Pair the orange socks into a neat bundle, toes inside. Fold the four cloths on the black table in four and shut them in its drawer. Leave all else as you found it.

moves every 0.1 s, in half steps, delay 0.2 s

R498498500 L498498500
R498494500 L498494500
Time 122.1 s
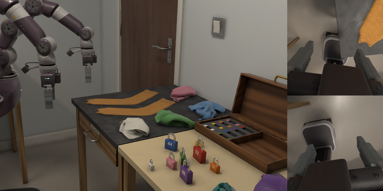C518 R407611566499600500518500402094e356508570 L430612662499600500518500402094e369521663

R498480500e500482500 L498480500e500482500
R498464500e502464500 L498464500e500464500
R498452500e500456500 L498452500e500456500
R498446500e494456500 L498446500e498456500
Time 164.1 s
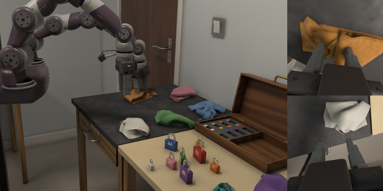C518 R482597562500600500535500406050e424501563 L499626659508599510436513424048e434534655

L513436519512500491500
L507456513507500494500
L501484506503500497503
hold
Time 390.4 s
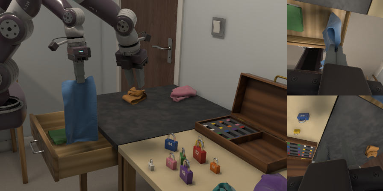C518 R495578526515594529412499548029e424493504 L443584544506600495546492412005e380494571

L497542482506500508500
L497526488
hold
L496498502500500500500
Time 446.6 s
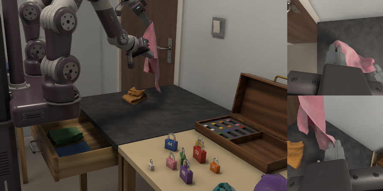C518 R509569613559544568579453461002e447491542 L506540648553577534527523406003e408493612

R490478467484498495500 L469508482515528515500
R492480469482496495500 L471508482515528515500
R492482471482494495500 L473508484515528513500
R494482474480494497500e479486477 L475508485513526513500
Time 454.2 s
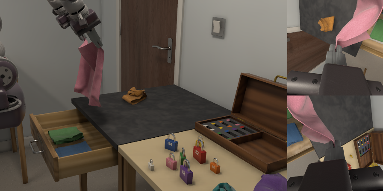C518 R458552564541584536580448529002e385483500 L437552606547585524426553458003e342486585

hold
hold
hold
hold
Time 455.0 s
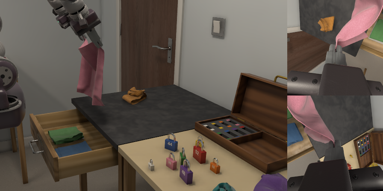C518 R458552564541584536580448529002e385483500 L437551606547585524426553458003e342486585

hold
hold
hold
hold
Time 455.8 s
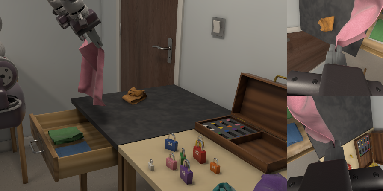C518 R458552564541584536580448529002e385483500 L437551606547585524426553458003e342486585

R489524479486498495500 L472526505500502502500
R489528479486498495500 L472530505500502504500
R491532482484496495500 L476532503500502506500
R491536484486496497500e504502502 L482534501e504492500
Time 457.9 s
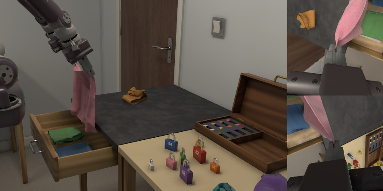C518 R452578556542588522578453541002e389484504 L425578606542588522422547459003e347484585

R553534522 L547534532
R553532522502500496500 L549534530502500498500
R549530522 L547530530502500496500
R549528522502500496500 L545528530502500496500
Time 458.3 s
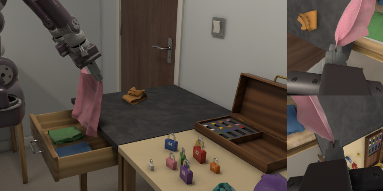C518 R460584559542588522578452541002e396486511 L433584611542588522422548459003e356485587

R551528526 L547526530502500496500
R553528526 L551526530
R555526528 L553524530
R555524530 L555524530
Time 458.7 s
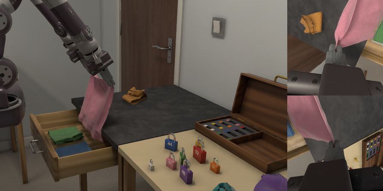C518 R473592565544587523577451540002e410492521 L445592618544587523423550460003e372492592

R553522528 L553522530
R553520526 L551520528
R551520526 L551518528
R549520526 L549518528
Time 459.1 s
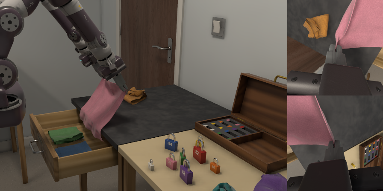C518 R485597572543587523577451540002e421498528 L457598625544587523423549459003e384497597

R547518526 L547518526
R547516524 L547516526
R545516524500500498500 L545514526
R541512522 L539512522
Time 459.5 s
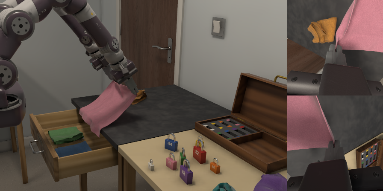C518 R495602577543587523577451540002e429505533 L468602630544587523423550459003e394504601

R523506513 L523506513
R506500502
hold
hold
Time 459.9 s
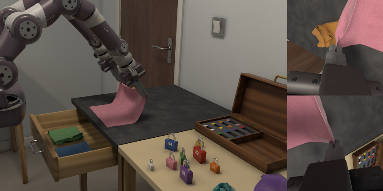C518 R501604580544587523577450540002e433509536 L474604634544587523423550460003e398508603

hold
hold
hold
R498498500
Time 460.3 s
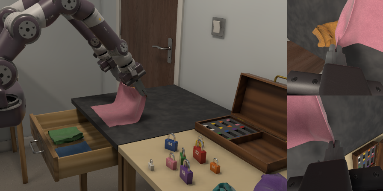C518 R501604580544587523577450540002e433509535 L473604634544587523423550460003e398508603

R490498496 L492500496
R478502489 L480502489
R471506483500500498500 L473506485
R467508480 L471508485502500498500
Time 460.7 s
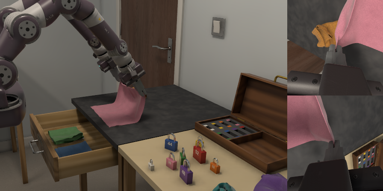C518 R500605579544587523577450540002e432508535 L472605633544587523423550460003e397507603

R465512482 L469512485
R467514482502500500500 L469512485500500498500
R467516482 L469516485
R465518482500500498500 L469520483
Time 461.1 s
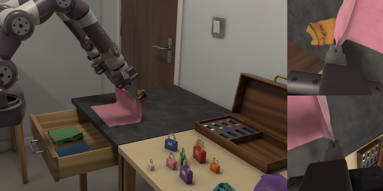C518 R494607576545586524576449540002e429507534 L466607630545586524424551460003e394506601

R465524480 L467524482502500500500
R465528480 L467526482502500498500
R465532480 L467530482
R465534482500498498500 L465536482
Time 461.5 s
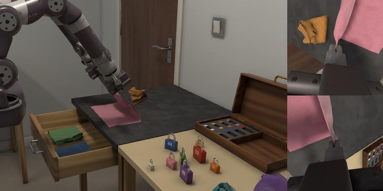C518 R486612572546585524576448539002e422512529 L459612626546585525425552460003e387511598

R465534482 L465536482500500500500
R465534480 L467532484500500498500
R467534480502500500500 L469532485
R469534483 L469534483
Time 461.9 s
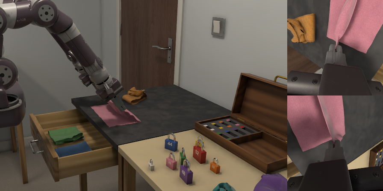C518 R480619569547585525575447540002e417518526 L453619623547585525425553460003e382517596

R469532483e479526487 L471534485502500500500e488518493
R471530485 L473530487502500498500
R475528487500500498500 L477528487
R484514491 L486514491
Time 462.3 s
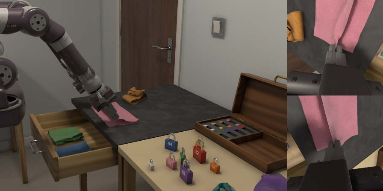C518 R473626565547584525575446539002e411525522 L446626620547584525425554461003e377523594

hold
R498500498500500500500
hold
hold
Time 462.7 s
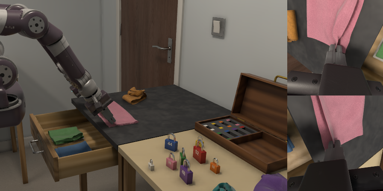C518 R471629564548584525574445539002e410527521 L444629619548584525426554461003e374527593

hold
hold
hold
L498498500
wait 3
R498498498500500500510 L496498498500500500507
R496496498500500500516 L496498498500500500515
R494496498 L494498498
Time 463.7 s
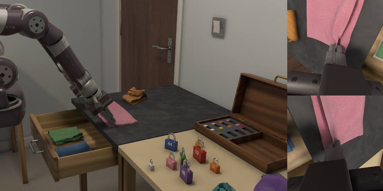C518 R471629564548584525574446539004e410526521 L444629619548584525426554461009e374526593

R490496496e500490502 L490496496
R482494491500502502500 L482492489498500502500
R473488487500504506500 L475488485496498504500
R469484483498504508500 L469484485496496504500
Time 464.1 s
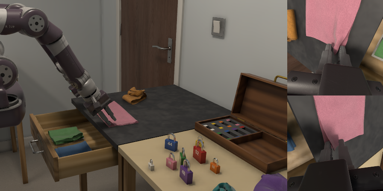C518 R469629563548584525574446539018e410525521 L442629618548584525426554461018e373526592

R473480481498504508503 L471480485494494504504
R485476481501512512500 L482480489490486508500
R497474482503522514500 L492482496486476509500
R503474480503526516500 L498482500482472509500
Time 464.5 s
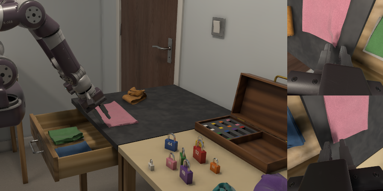C518 R463624559543587523580451534021e409516521 L436624615543587523426549453022e372518592

R505470480503526518500 L500480500482472509504
R507466480503524516500 L500478500484472509500
R509466478503524514503 L502478502484474509500
R505478486502514510500 L502486502490484506500
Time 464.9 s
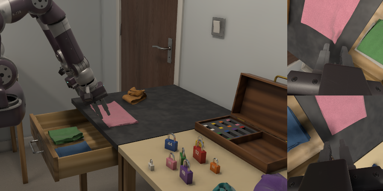C518 R464617555536592517591461517021e415505523 L436620615531593519436536432026e383507595

R502492494500506504500
Re496504498 Le510494502
R498498498500500500503 L498494498
R498498500500500500503e494504496
